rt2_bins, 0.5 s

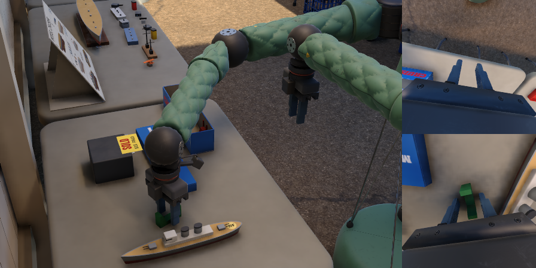R 981 -92 21, 0 0 -100, -18 98 0, 46. L 582 -99 182, 0 1 -100, 20 98 1, 32. Camera 1358 709 836, -43 -72 -55, -86 51 0

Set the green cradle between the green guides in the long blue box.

0 128 128 125 128 128 129 219 128 128 128 128 128 128 181
